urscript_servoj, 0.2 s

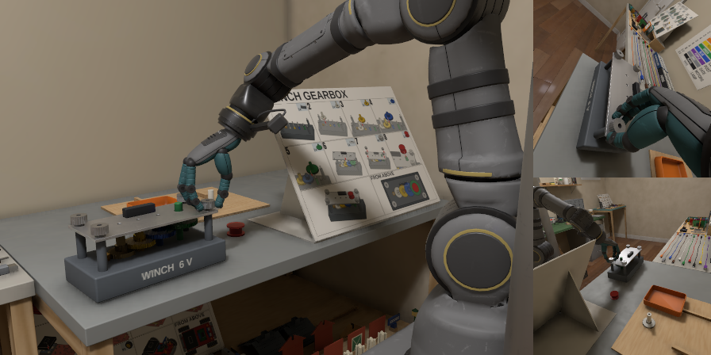R joints -22 3 -24 108 41 59 -84, 444 93 100, -1 -1 -100, 44 90 -1, 18, tips 12 23 104, 21 54 106, 5 55 105. Torso joints 387. Base. Camera -160 508 290, 73 -65 -20, -67 -75 -1
servoj([-0.3926, 0.0567, -0.4239, 1.8831, 0.7071, 1.0348, -1.4604])
rq_move(197)
set_thumb([0.012, 0.023, 0.104])
set_index([0.021, 0.054, 0.106])
set_middle([0.005, 0.055, 0.105])
set_torso([0.387])
set_base([0.000, 0.000, 0.0000])

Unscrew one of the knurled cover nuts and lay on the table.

servoj([-0.4088, -0.1384, -0.2964, 2.0816, 0.3630, 0.6287, -0.6592])
rq_move(181)
set_thumb([0.012, 0.020, 0.104])
set_index([0.021, 0.057, 0.106])
set_middle([0.005, 0.058, 0.105])
